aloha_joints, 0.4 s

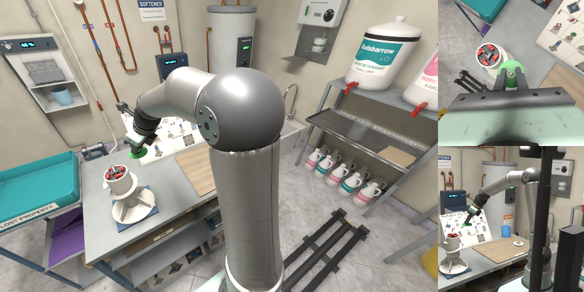R joints 13 10 19 107 23 40 130, 570 100 318, 40 33 -85, 65 -76 1, 19. Torso joints 536. Base. Camera 4 104 737, 64 -41 -65, -54 -84 0
[0.233, 0.179, 0.329, 1.859, 0.395, 0.690, 2.261, 0.18, 0.536, 0.000, 0.000, 0.000]

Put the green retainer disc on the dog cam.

[0.093, 0.204, 0.360, 1.825, 0.318, 0.660, 2.415, 0.00, 0.536, 0.000, 0.000, 0.000]
